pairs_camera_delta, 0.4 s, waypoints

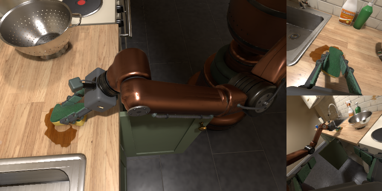R 123 -531 635, -32 95 -3, -86 -28 43, 138. L -225 48 548, -76 40 52, -13 -87 48, 43. Camera 924, -1 -49 -87

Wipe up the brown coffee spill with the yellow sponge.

R: position x=-1 y=+0 z=+0 | L: position x=-51 y=-15 z=+13 rotation rx=+0.1 ry=+0.4 rz=-0.1 grip=-1
